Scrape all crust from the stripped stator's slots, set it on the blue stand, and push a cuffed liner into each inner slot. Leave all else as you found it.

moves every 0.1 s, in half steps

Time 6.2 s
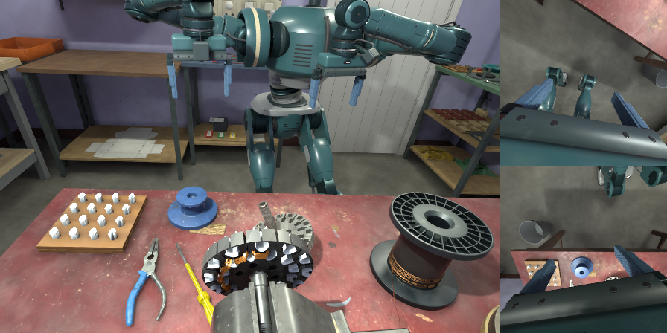C532 R474556412500600500597500525110e428511471 L558564431499600500403499475110e630526446

hold
R500496500 L500496500
R500484500e500484500 L500484500e500484500
R500470500e500468500 L500468500e500468500
R500456500e500456500 L500456500e500456500
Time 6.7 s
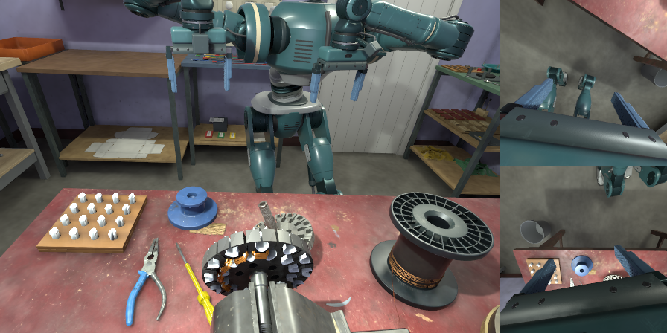C532 R474551412500600500597500525110e428508471 L558559431499600500403499475110e630523446

R500446500e501450501 L500446500e500452500
R500446500e501450501 L500446500e500452500
R500456500e500456500 L500456500e500456500
R500458500e500456500 L500458500e500456500
R500458500e500458500 L500458500e500456500
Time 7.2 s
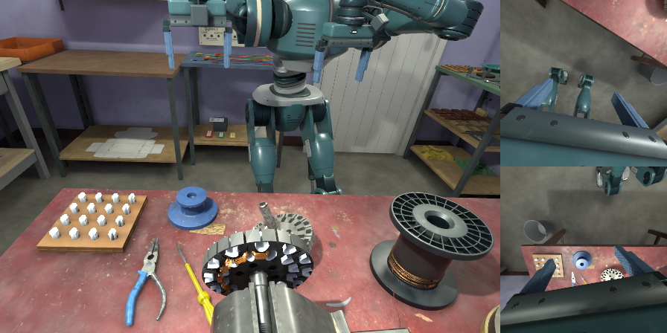C532 R474538412500600500597500525110e428495471 L558546431499600500403499476110e630511446

R500458500e500458500 L500458500e500458500
R500458500e500458500 L500460500e500460500
R500460500e500460500 L500460500e500460500
R500468500e499466499 L500468500e500464500
R500480500e496476499 L500480500e501474499
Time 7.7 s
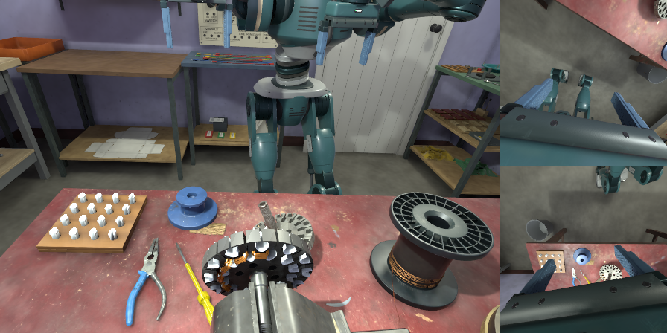C532 R474528412500600500597500525110e428485471 L558536431499600500403499475110e630500446

hold
hold
hold
hold
hold
L511502500500488500460e516484507
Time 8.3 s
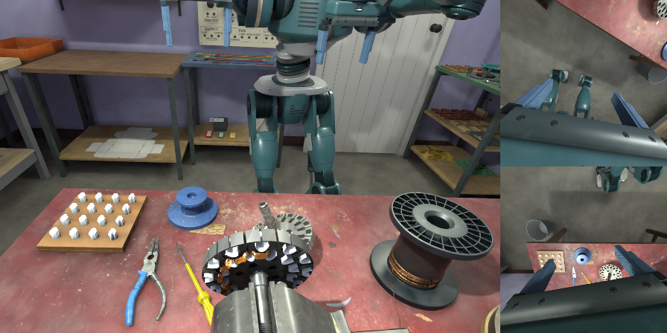C532 R474528412500600500597500525110e428483471 L558536431499600500403499475110e630499446

L525506503500470500460e530476513
L549512507500444500460e551484520
L568516511500422500460
L581522513500410500465
L582524514500404500500
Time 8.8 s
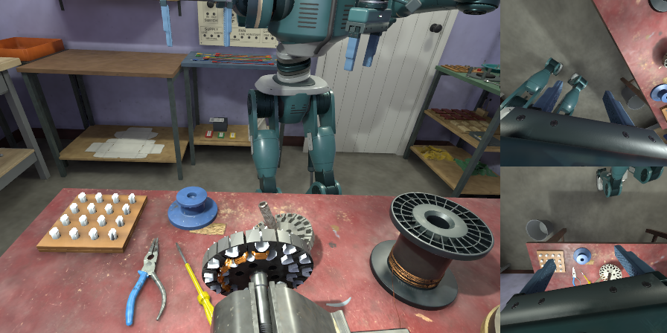C532 R474528412500600500597500525110e428484471 L572540433499600500430499429071e644496451

L583524513500402500500
L585522514500402500500
L585522514500404500500
L585522514500402500500
L583522513501402499500e559502560
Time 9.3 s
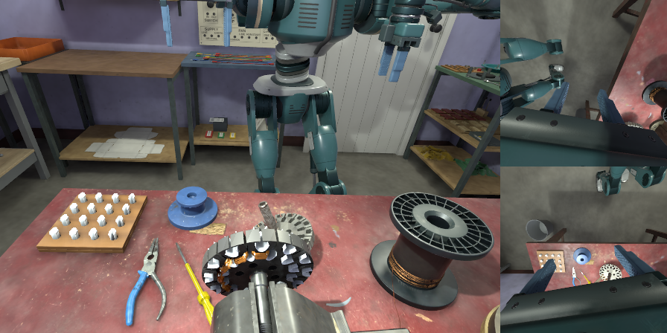C532 R474528412500600500597500525110e428484471 L594546436499600499511499401054e664499465

L582522514501402499500
L582522514499402499500
L585522514499402499500
L582522514501406499500
L575520513501414499500
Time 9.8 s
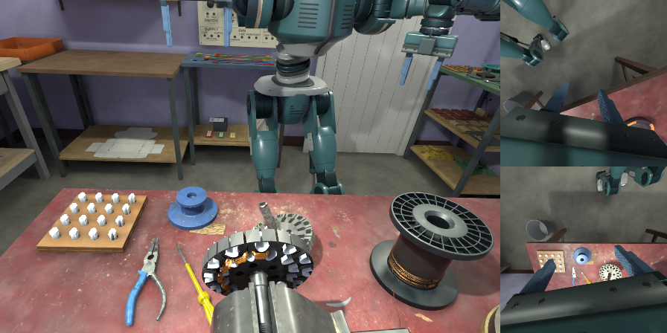C532 R474528412500600500597500525110e428484471 L616552439500600499584500446054e678502482

L555514510500436500500
L534508506500458500500
L516504501500480500500
L506502500
hold
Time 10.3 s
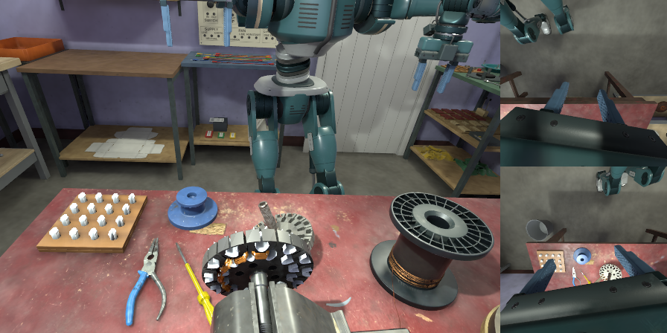C532 R474528412500600500597500525110e428484471 L625554441500600500598500478054e682503490

hold
hold
R499504499501502499500
R497510500501506496500
R496518499501510493500e490526504
R496524499501512490500e490532504
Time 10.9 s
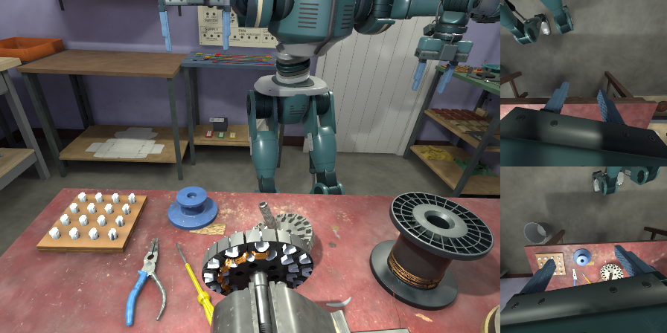C532 R473531412504600501598496520110e427486471 L625554441500600500598500478054e682503490

R500532497503516486500e489542503
R506540494504518484500
R514548494507518482500
R524554493509518480500e494574486
R538556490509516480500e501586479
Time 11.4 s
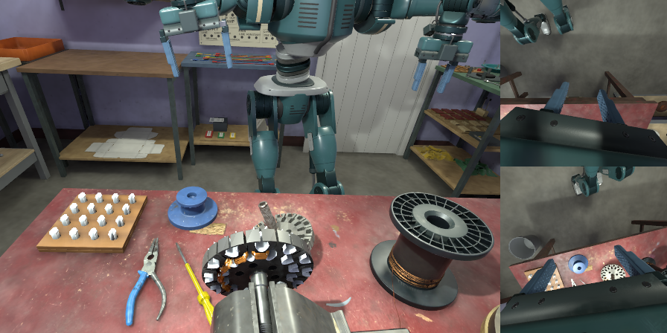C532 R477543411520598505598480503110e425501470 L625554441500600500598500478054e682503490

R557558489511512480500e509586466
R574558489513510482500e518580459
R591552486511506483500e530574448
R605548489511502486500e541564436
R616540492511496489500e553556428
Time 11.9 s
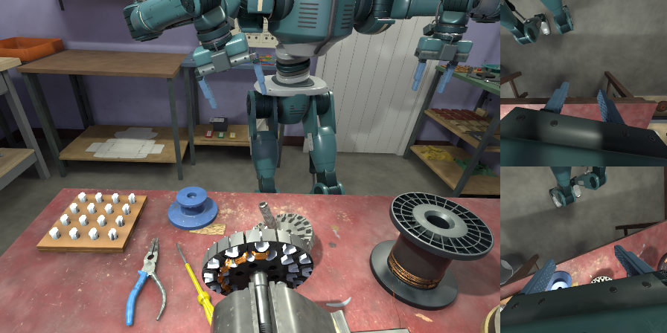C532 R500557407535593514594465495110e431521457 L625554441500600500598500478054e682503490

R624530497508492494500e562544421
R629522502506488500500e572532417
R629514507503486503500e578514417
R622508512499486507500e578496422
R613504517494486511500e582482427
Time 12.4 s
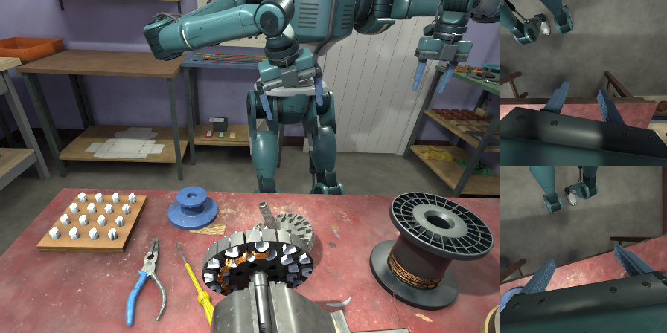C532 R533561409530593521595468505110e450528436 L625554441500600500598500478054e681503490

R600502519491486517500e585474432
R586502519489486517500e581466442
R573500517486488517500e574458452
R561500516484488518500e572452459
R548500511483490520500e567452468
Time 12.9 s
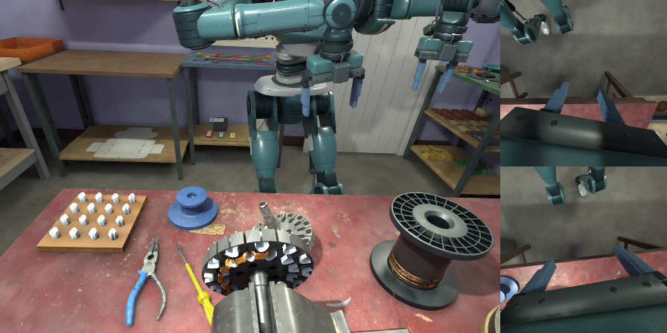C532 R553562413512599512597486519110e471518421 L625554441500600500598500478054e681503490

R537500509483492517500e558454476
R527500504484494513500e545462483 Le501490501
R520500503487496510500e533470490
R514500500490498507500e530476493
R508502500494498506500e516486496
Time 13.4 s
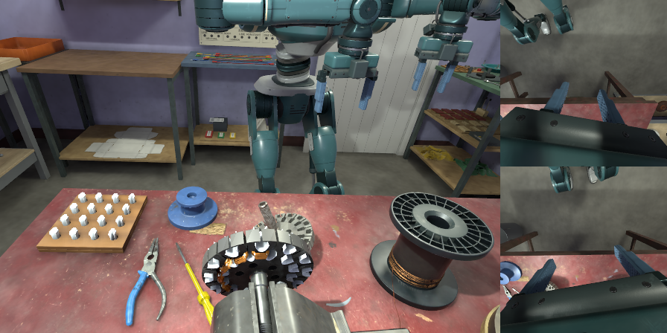C532 R559562414501600501597499524110e483509416 L625554441500600500598500478054e681502490

hold
R500498500
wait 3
B501499499
B503496498
B505491496
